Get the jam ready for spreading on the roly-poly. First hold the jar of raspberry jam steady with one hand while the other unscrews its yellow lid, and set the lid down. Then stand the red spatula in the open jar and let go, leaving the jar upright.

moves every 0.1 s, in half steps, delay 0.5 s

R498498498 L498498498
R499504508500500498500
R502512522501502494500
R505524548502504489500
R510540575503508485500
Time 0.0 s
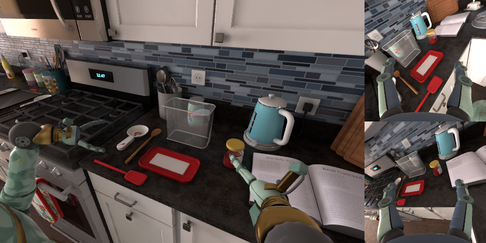C530 R538559312514529595588540475083t500451596i500549597e531607253 L445573361590525536523542412083t500550596i500451597e384618326

R512550595505510481500
R514556605504510477500
R514558609506510477500
R514558609506510477500
R514558609504510477500
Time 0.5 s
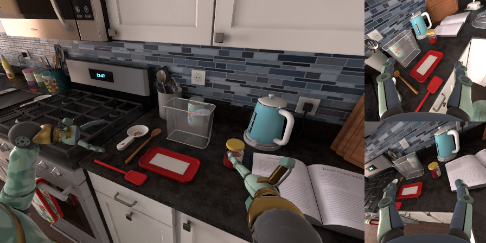C530 R540563320518527595589536473083t500450596i500549597e529609254 L445573361590525536523542412083t500550596i500451597e384618326

R514558609504510477500
R514554605504510477500
R514550597504510479500
R510542577505508483500
R506528552504504489500
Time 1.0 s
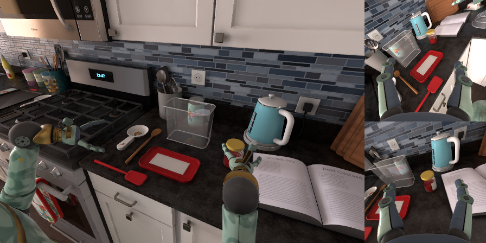C530 R545579350532518593592517465083t500450596i500549597e521616265 L445573361590525536523542412083t500550596i500451597e384618326

R503514526501502494500
hold
R502500498
hold
hold
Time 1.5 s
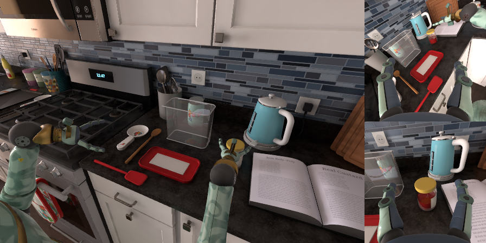C530 R549593376542508591591501458083t500450596i500549597e511616282 L445573361590525536523542412083t500550596i500451597e384618326

hold
hold
R501496494
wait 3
R500504498e495506505 L500504498e482498501
R500518498e478524514 L500518498e454498503
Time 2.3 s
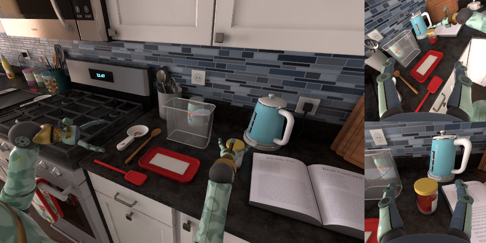C530 R549594379542507590591499458083t500450596i500549597e510615285 L445573361590525536523542412083t500550596i500451597e384618326

R500534498e467542520 L500534498e442506503
R498546498e465548521 L500546498e445512500
R500550498e469548518 L500550498e455518496
R500544498e477544517 L500546498e461516499
R499538496e481542516 L500540498e442490505
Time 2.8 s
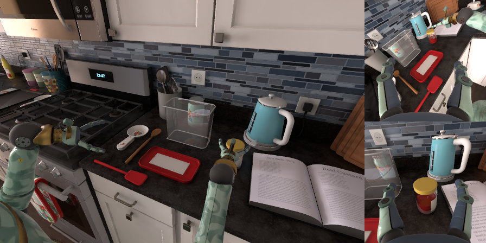C530 R549595378542507590591499458083t500450596i500549597e510616285 L445574361590525536523542412083t500550596i500451597e382618326

R501534496e481540518 L500536498e428466509
R500526498e482538522 L500528498e458484514
R500510498e483522519 L500514498e490504512
Re490504512 L502502498
hold
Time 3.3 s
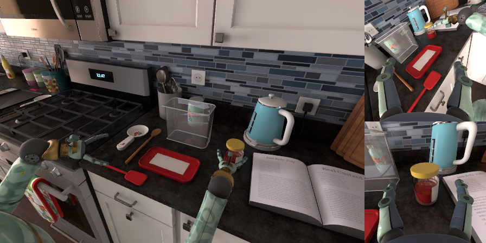C530 R549608378542507590591499458083t500450596i500549597e501629290 L445587361590525536523542412083t500550596i500451597e368621325

hold
hold
R506506511502500500500
R513514526504500499500
R520520543506500499500
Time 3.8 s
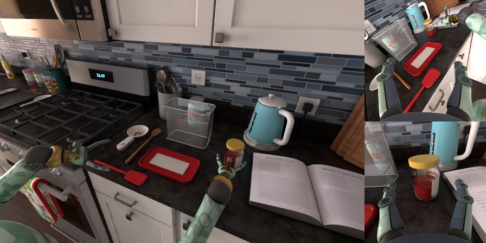C530 R549612378542507590591499458083t500450596i500549597e497637294 L445592361590525536523542412083t500550596i500451597e358618328

R524524554506500499500
R524524554504500499500
R524520551504500499500
R519514539
R515510528
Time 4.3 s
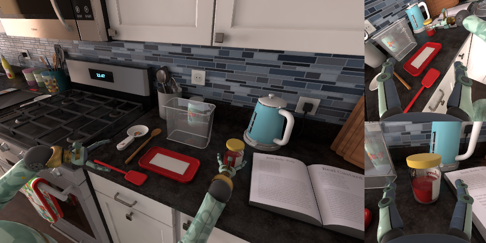C530 R551615383542505590591500458083t500450596i500549597e498635295 L445592361590525536523542412083t500550596i500451597e358618328

R508504513
hold
hold
hold
hold
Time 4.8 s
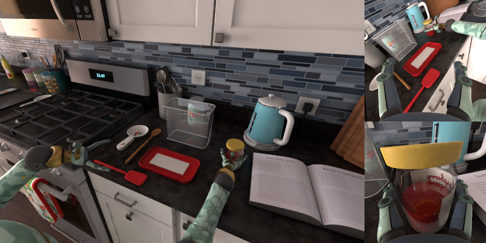C530 R557620397542502591591501458083t500450596i500549597e507624302 L445592361590525536523542412083t500550596i500451597e358618327

hold
R497498496
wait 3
Rt500509500i500488500
Rt500512500
Rt500511500i500489500
Rt500508499i500504499
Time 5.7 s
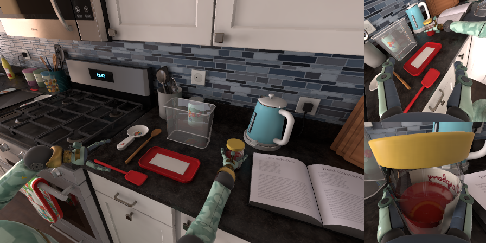C530 R558621398542502591591501458083t500450596i500549597e509621304 L445592361590525536523542412083t500550596i500451597e358618327

Rt500504500i500499500
Rt500511502i500473499
Rt500526499i500450487
Rt500538492i500442473
Rt500540491i500445474
Rt500541488i500445472
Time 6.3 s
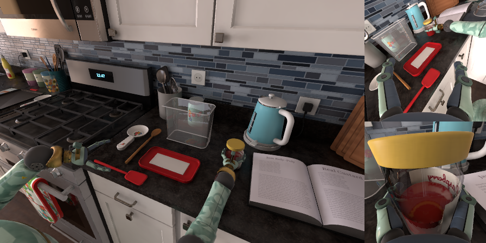C530 R558621398542502591591501458067t500462596i500540597e509621304 L445592361590525536523542412083t500550596i500451597e358618327

Rt500539488
Ri500445472
hold
Rt500536490
R499496496
R499486496e500486502 L500488498e498484502
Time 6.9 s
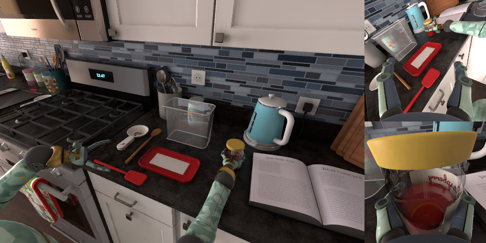C530 R558621398542502591591501458061t500465596i500537596e509621304 L445592361590525536523542412083t500550596i500451597e358618327

R499470496e498468502 L499474496e494464503
R499454496e499454504 L499460494e494452503
R497444494e495450505 L499450496e495446507
R497446494e497448505 L500450498e497446507
R499452496e501446504 L500456498e498450502
R499456496e503446504 L499458496e498454502
R499458496e502448502 L499460496e498454500
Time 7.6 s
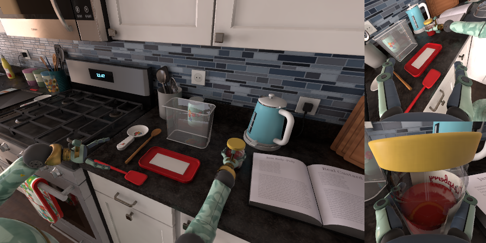C530 R558618398542502591591501458061t500466596i500538596e508619304 L445590361590525536523542412083t500550596i500451597e357614328

R499458496e504448501 L500460498e498454500
R499460496e504448501 L500462498e498454500
R499468496e508448499 L501470496e497458496
Re510462498 L501484496e497472496
L500496498
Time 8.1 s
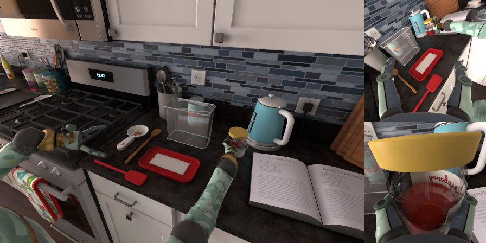C530 R558604398542502591591501458061t500466596i500538596e507603304 L445576361590525536523542412083t500550596i500451597e356597328

hold
hold
hold
R487496486500496500500 L509500494499502504500
R475502476500494500500 L521502494500506510500
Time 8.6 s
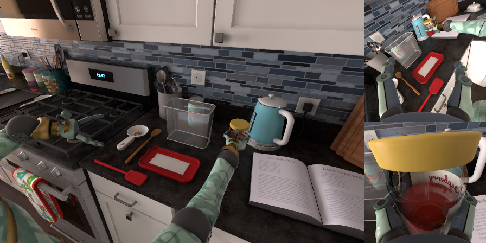C530 R558597398542502591591501458061t500466596i500538596e508594304 L445569361590525536523542412083t500550596i500451597e355589327

R460510461500490500500 L534506496501510516500
R447514447500484500500 L548508495502514522500
R440516440500480500500 L564512492504518530500
R436516439500480500500 L575514490503520536500
R436516439500480500500 L580514491503522538500
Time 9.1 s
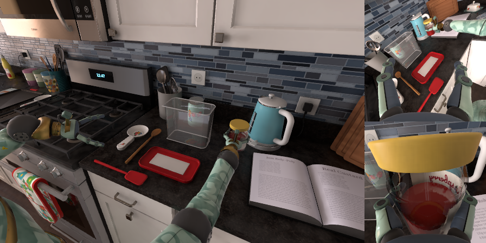C530 R557597398541502591591501459061t500466596i500538596e508596303 L446569361590526535522542412083t500550596i500451597e355588328

R436516439500478500500e495540430 L582514491503522538500
R436518439500478500500e501532427 L582514491503522538500
R436520441500480500500 L582514491503522538500
R436520443500480500500 L582516491503522538500
R441522446500482500500 L580516491503522538500
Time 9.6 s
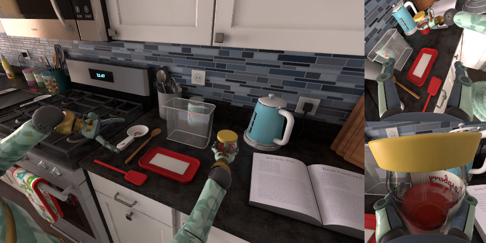C530 R541603383526502597597500474061t500466596i500538596e497616286 L463573360584550522495546411083t500550596i500451597e378586346

R448528451500484500500 L580516491503522538500
R453532456500484500500 L578518492503522538500
R461532465500488500500 L570524493503524538500
R471532473500492500500 L562532495503524540500
R483526485500494500500 L550538495503522540500
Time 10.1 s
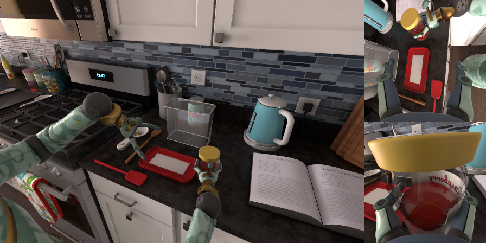C530 R524608369509502600600500491061t500466596i500538596e496622269 L483578358566575509463542417083t500550596i500451597e402580354

R493518495 L542540494503522540500
R498508498 L534540498503522536500
L528536499502518532500
R498498498500500498500 L518524497502512522500
L506514497503508514500
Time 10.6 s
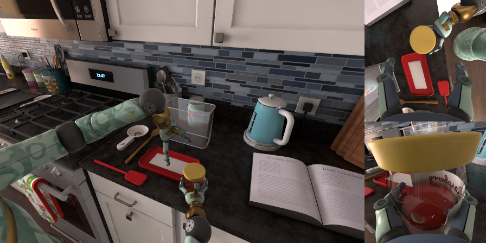C530 R512617358496502600600501503061t500466596i500538596e497623254 L503585356534594500433525430083t500550596i500451597e430568351

L498506500
hold
hold
hold
R498496498
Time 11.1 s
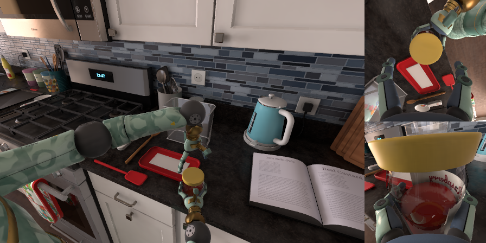C530 R512620358495502600600500505061t500466596i500538596e500623253 L513595355503600500417502444083t500550596i500451597e451561338

hold
L491498496
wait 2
L495496497
hold
L495498497
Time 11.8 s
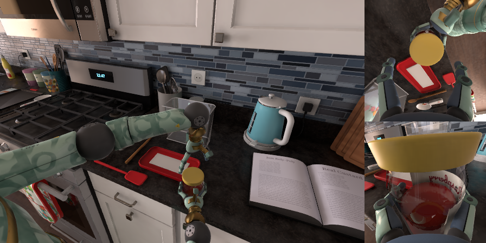C530 R512620358495502600600500505061t500466596i500538596e499623253 L513596355500600500416500446083t500550596i500451597e452561337

L495504497
R498500498 L495514497
L495522497
L495528497
L495530497
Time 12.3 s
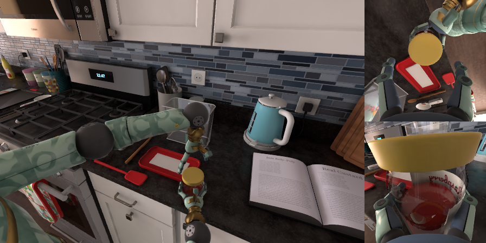C530 R512620358495502600600500505061t500466596i500538596e499623253 L513596354500600500416500446083t500550596i500451597e452561337

L496528499
L496524499
L495520497
L495512497
L496504499
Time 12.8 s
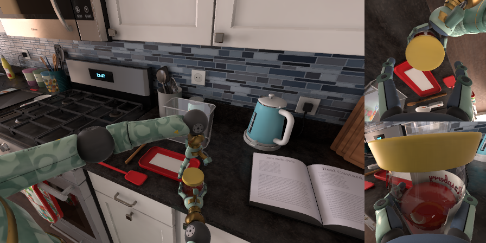C530 R512621358495502600600500505061t500466596i500538596e500623253 L513602354500600500416500446083t500550596i500451597e451563337

hold
hold
hold
hold
R496496501
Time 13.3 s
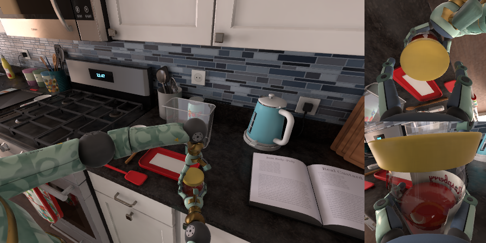C530 R512621358495502600600500505061t500466596i500538596e500623253 L513608354500600500416500446083t500550596i500451597e451567337

hold
R496498501
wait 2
Lt500499500i500501500
L494498499t500490500i500512500
L494498501t500488500i500512500
Lt500489500i500511500
